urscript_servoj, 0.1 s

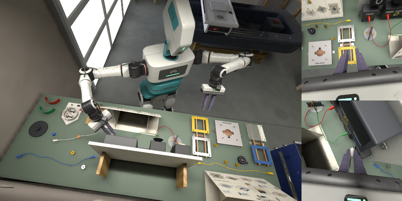R joints 101 104 -87 106 -75 82 -26, 381 -487 196, 36 25 -90, 50 -87 -4, 13. L joints 115 49 -87 125 -84 84 55, 426 135 278, 39 -17 -90, -38 -92 0, 25. Torso joints 402. Base. Camera 738 -411 1112, -48 22 -85, 33 94 6
servoj([1.7585, 1.8071, -1.5179, 1.8582, -1.3095, 1.4247, -0.4491]) # right
rq_move(228) # right
servoj([2.0111, 0.8607, -1.5191, 2.1821, -1.4706, 1.4586, 0.9682]) # left
rq_move(205) # left
set_torso([0.402])
set_base([0.000, 0.000, 0.0000])

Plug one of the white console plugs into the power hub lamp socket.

servoj([1.7205, 1.7786, -1.5054, 2.0053, -1.4124, 1.3390, -0.1067]) # right
rq_move(255) # right
servoj([2.0109, 0.8615, -1.5191, 2.1830, -1.4714, 1.4578, 0.9683]) # left
set_base([0.000, 0.000, -0.0004])
